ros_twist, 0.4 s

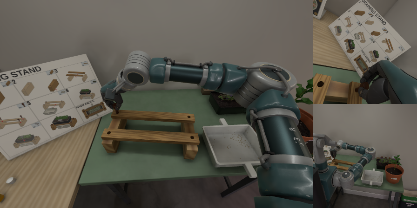R 492 144 137, 6 8 -99, 46 88 10, 11, tips 16 35 123, 21 59 125, 3 63 125, -13 57 121, -28 59 109. Base. Head -3 43. Camera 135 -6 476, 73 -4 -68, -5 -100 0

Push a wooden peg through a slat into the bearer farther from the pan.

twist: {linear: {x: -0.001, y: 0.000, z: -0.007}, angular: {x: 0.00, y: 0.00, z: 0.00}}
gripper: {position: 0.000}
thumb: {thumb_x: -0.003, thumb_y: 0.005, thumb_z: -0.002}
index: {index_x: 0.000, index_y: 0.000, index_z: 0.000}
middle: {middle_x: 0.000, middle_y: 0.000, middle_z: 0.000}
ring: {ring_x: 0.000, ring_y: 0.000, ring_z: 0.000}
little: {little_x: 0.000, little_y: 0.000, little_z: 0.000}
cmd_vel: {linear: {x: 0.000, y: 0.000}, angular: {z: 0.000}}
head: {pan: 0.00, tilt: 0.00}
